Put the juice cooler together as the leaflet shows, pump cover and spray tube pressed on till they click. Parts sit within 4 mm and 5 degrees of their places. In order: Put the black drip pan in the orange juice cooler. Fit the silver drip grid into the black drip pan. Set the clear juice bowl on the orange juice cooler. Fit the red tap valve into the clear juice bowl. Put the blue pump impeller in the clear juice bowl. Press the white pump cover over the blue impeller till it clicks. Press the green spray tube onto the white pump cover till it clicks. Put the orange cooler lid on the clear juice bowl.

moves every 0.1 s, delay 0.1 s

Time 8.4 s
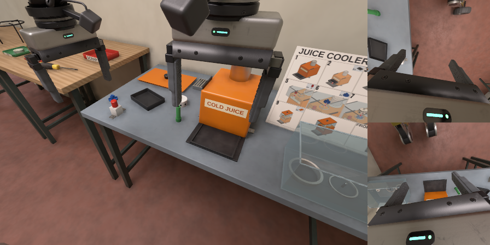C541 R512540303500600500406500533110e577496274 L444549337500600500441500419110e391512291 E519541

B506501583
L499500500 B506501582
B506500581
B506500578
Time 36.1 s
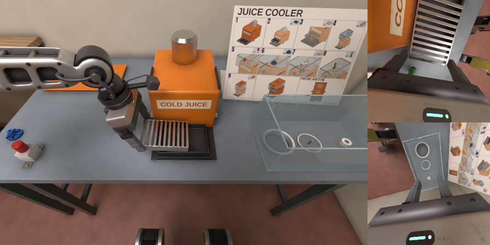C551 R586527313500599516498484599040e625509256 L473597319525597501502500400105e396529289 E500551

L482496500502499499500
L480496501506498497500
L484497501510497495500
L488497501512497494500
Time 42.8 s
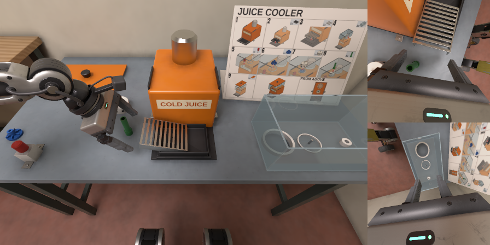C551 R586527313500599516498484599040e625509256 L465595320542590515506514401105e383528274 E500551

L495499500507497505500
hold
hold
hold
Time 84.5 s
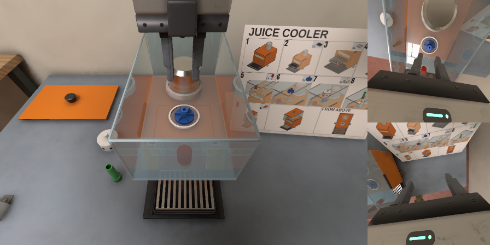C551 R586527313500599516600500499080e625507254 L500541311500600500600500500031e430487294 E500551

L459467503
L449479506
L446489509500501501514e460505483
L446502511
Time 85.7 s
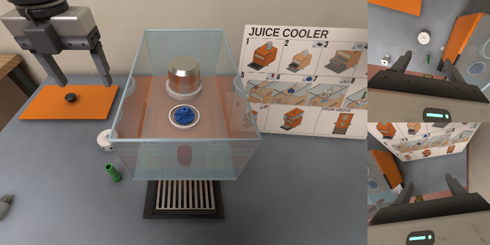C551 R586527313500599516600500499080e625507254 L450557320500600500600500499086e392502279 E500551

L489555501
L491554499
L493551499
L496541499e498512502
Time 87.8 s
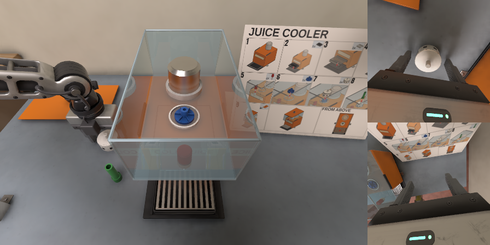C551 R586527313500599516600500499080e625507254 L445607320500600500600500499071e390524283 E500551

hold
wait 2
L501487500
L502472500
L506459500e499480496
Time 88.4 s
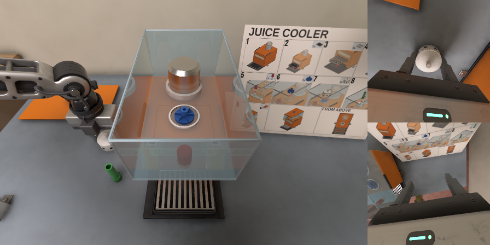C551 R586527313500599516600500499080e625507254 L445606320500600500600500499059e389523282 E500551

L511451499
L513447499499500500500
L512446498
L511446498
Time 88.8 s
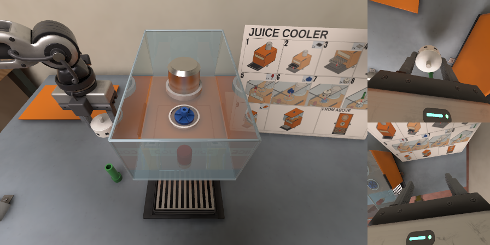C551 R586527313500599516600500499080e625507254 L448586320500600501600500499059e389515281 E500551

L511445497e507476498
L512446496e510474499
L514446496500499500500
L516447496
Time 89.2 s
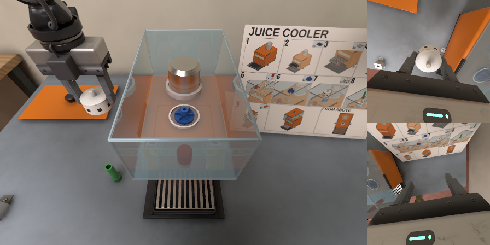C551 R586527313500599516600500499080e625507254 L453562318500600500600500499059e392504280 E500551

L518448495
L523451494499500500500
L528454494
L536462493e531474508
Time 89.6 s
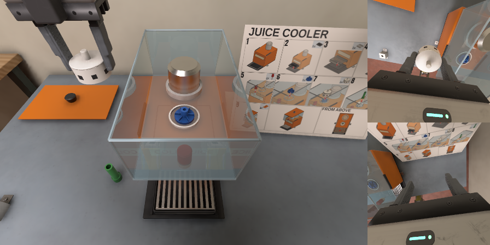C551 R586527313500599516600500499080e625507254 L461540316501600500600499500059e399495281 E500551

L544472493e536475509
L550487493
L553502495
L552515496
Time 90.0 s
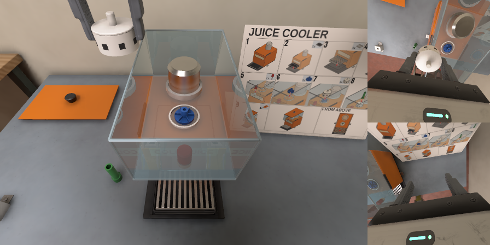C551 R586527313500599516600500499080e625507254 L479528313500600500600500500059e414485285 E500551

L548524497
L536532498
L522539499
L509543499
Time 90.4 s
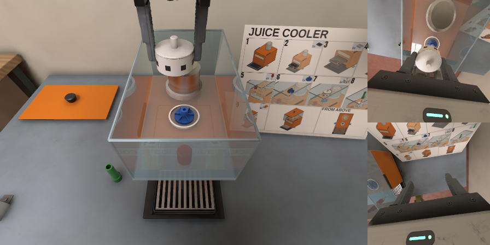C551 R586527313500599516600500499080e624507254 L499537312500600499600500500059e429485292 E500551

L502543499
L500536500e500510506
L500527500
L500514500
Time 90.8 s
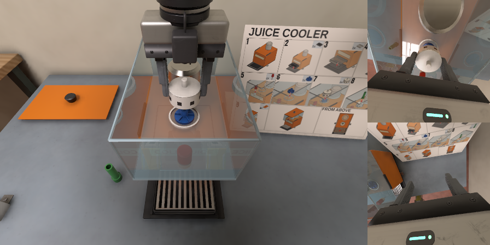C551 R586527313500599516600500499080e625507254 L501554311500600499600500500059e431491296 E500551

hold
hold
L499502499501500501500
L499505499
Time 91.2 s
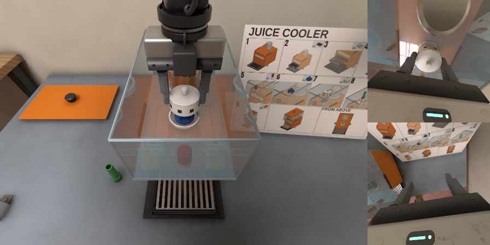C551 R586527313500599516600500499080e625507254 L501558311500600500600500500059e431492297 E500551

L500508499
L500510499
L500511499
L500511500
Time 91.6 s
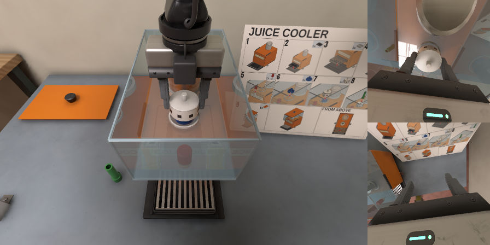C551 R586527313500599516600500499080e625507254 L501562311500600500600500500059e432493298 E500551

L500511500
L500510500
L500506500
hold
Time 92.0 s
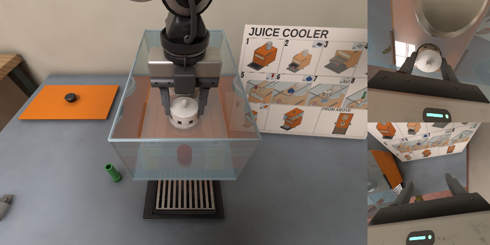C551 R586527313500599516600500499080e625507254 L501566311500600500600500500059e432495299 E500551

hold
L499505500
L499509500
L499512500
L500515500
L500515500
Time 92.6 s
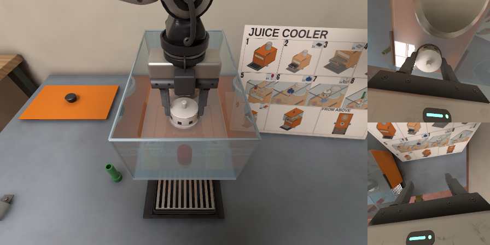C551 R586527313500599516600500499080e625507255 L501566311500600501600500500059e432495299 E500551

hold
L500511500
L500506500
L500501500
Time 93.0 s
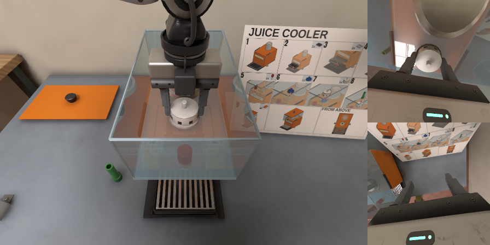C551 R586527313500599516600500499080e625507255 L501566311500600501600500500059e432495299 E500551

L500497500
hold
L500496500
hold
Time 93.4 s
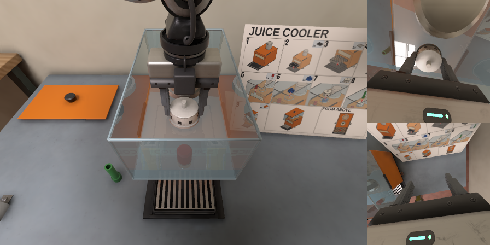C551 R586527313500599516600500499080e625507254 L501566311500600500600500500059e432495299 E500551

hold
hold
L500499500
L500501500500500500513
hold
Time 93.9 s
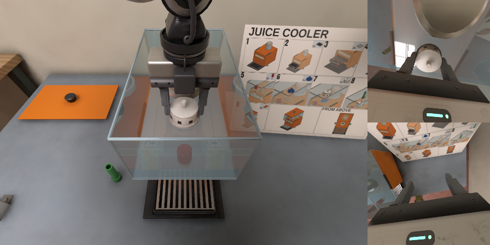C551 R586527313500599516600500499080e625507254 L501566311500600500600500500059e432495299 E500551

hold
hold
L500499500
L500489500
L500476500
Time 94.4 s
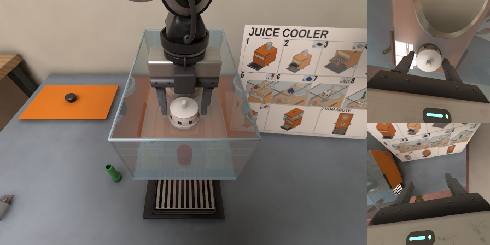C551 R586527313500599516600500499080e625507254 L501565311500600500600500500072e432495299 E500551

L500462500
L500453500
L499449500
L495450500
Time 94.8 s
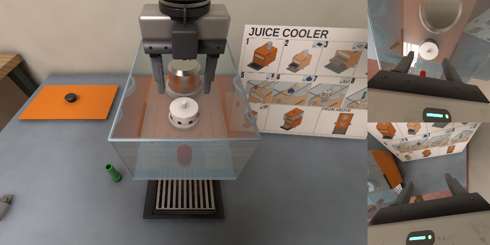C551 R586527313500599516600500499080e625507254 L501548311500600500600500500072e431489296 E500551

L479459500
L463470500
L452480500e461497483
L450485499498500501494e460501481
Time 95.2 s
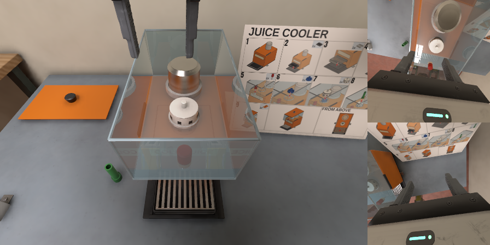C551 R586527313500599516600500499080e625507254 L490532311500600500600500500072e424484290 E500551

L449494496497500501500
L449504494496500500492
L454517490495500500500
L461530487494500500493
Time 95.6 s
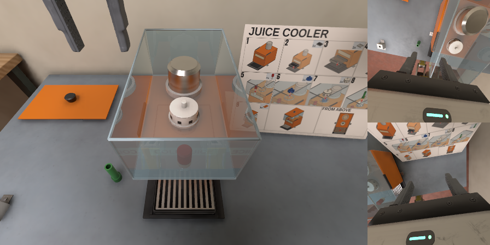C551 R586527313500599516600500499080e625507254 L468531309500600496600500500058e406487282 E500551

L471540486493500501500
L480546485493500501493
L488549486493500500500e486520498
L493550486494500500500
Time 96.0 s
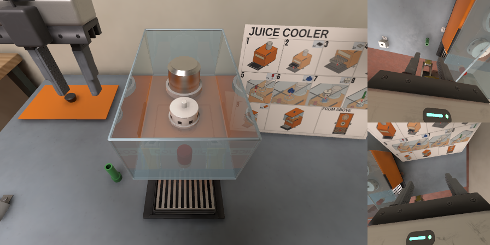C551 R586527313500599516600500499080e625507254 L457549303499599486600501500044e394498278 E500551

L497551487494500500500
L500551488495500500500
L501549489495500500500
L501546490496500500500
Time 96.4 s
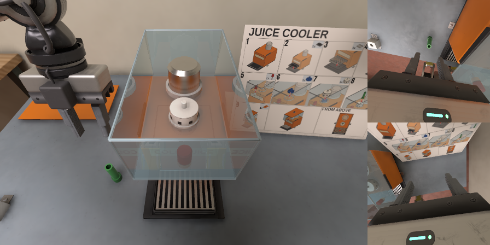C551 R586527313500599516600500499080e625507254 L456571298500598478600500500044e391507280 E500551

L501537493
L501526496499500500500e502508505
L500513498
hold
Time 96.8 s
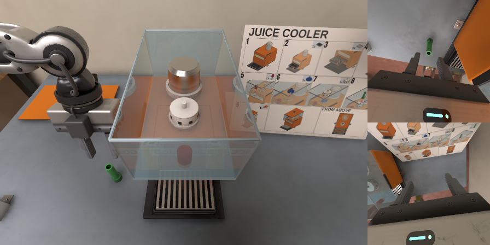C551 R586527313500599516600500499080e625507254 L456585295499597474600501500044e392514283 E500551

hold
hold
L501511498
L501522496500501499500
L501528494
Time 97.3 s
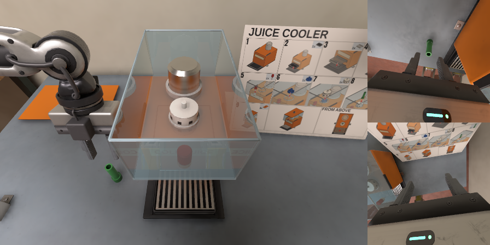C551 R586527313500599516600500499080e625507254 L456587295500597474600500500044e392515284 E500551

L500527493
L500522494
L500516496
L500509498
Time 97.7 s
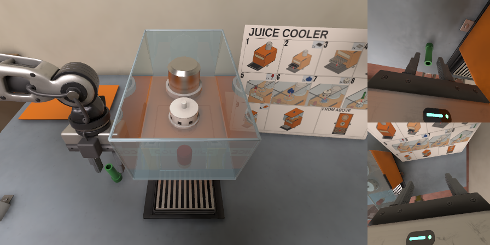C551 R586527313500599516600500499080e625507254 L457598292500597474600500499044e392520285 E500551

L500503499
hold
L500500500500500500463
hold
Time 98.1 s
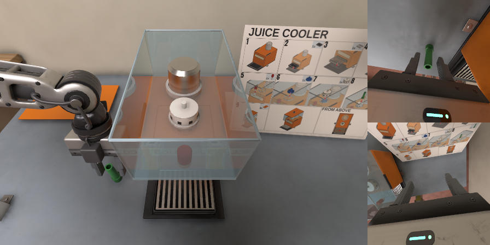C551 R586527313500599516600500499080e625507254 L457600291500597474600500499044e392521285 E500551

hold
hold
hold
hold
L500487500
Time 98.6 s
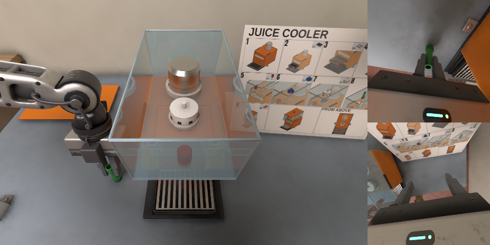C551 R586527313500599516600500499080e625507254 L457600291500597474600500499017e392521285 E500551

L500472501e498484495
L501459504
L502451507
L503447509
